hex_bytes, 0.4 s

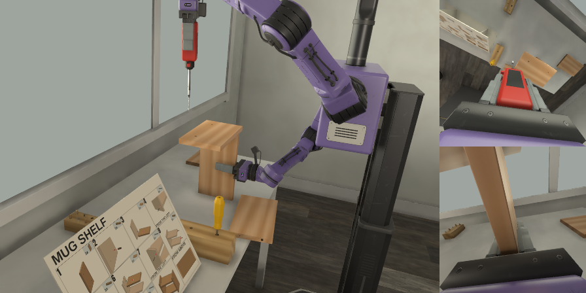R 42 556 1325, -94 0 34, 34 -1 94, 22. L -82 86 1078, 3 100 4, 2 -4 100, 46. Base. Camera 1458, 3 34 94, 100 -7 0

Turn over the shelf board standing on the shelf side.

800800800800800800FF86BCC5994C83882682A9DE800800800
